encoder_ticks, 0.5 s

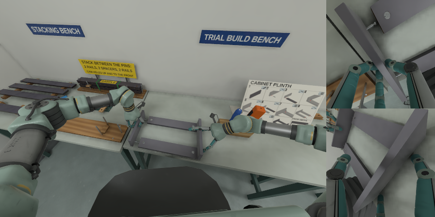R joints 70 70 -103 108 -71 35 -74, 427 -243 46, 19 68 -71, -19 -68 -71, 142, tips 0 -82 147, 71 41 147, -71 41 147. L joints 79 30 -95 88 -123 91 -73, 531 134 53, -1 -7 -100, -27 -96 7, 10, tips 0 19 146, 7 -8 142, -7 -8 142. Torso joints 444. Base. Camera 107 -7 622, 70 -5 -71, -7 -100 0
2850,2842,873,3280,1238,2445,1211,142,0,-82,147,71,41,147,-71,41,147,2951,2388,970,3052,643,3085,1213,10,0,19,146,7,-8,142,-7,-8,142,444,0,0,2048

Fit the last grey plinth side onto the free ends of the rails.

2851,2837,871,3281,1232,2441,1222,142,0,-82,147,70,41,147,-70,40,147,2950,2382,969,3055,641,3087,1221,0,0,6,140,0,0,137,0,1,137,444,0,0,2048
